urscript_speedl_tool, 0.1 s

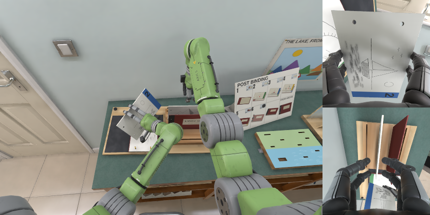R 141 560 529, 4 100 2, 12 1 -99, 26, tips 18 -21 147, 18 21 146, -18 21 146, -18 -21 147. L -117 642 454, -63 46 62, -55 -83 7, 126, tips 18 80 142, 18 -79 142, -18 -79 142, -18 80 142. Base. Camera 793, 0 78 63, 100 0 0

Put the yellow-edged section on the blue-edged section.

speedl(in_tool([0.184, 0.031, 0.091, -0.03, -0.11, 0.24]), a=5) # right
rq_move(203) # right
set_thumb([0.000, 0.000, 0.000]) # right
set_index([0.000, 0.000, 0.000]) # right
set_middle([0.000, 0.000, 0.000]) # right
set_ring([0.000, 0.000, 0.000]) # right
speedl(in_tool([0.018, -0.030, 0.000, 0.54, 0.41, -0.16]), a=5) # left
rq_move(0) # left
set_thumb([0.000, 0.000, 0.000]) # left
set_index([0.000, 0.000, 0.000]) # left
set_middle([0.000, 0.000, 0.000]) # left
set_ring([0.000, 0.000, 0.000]) # left
set_base([0.000, 0.000, 0.00])
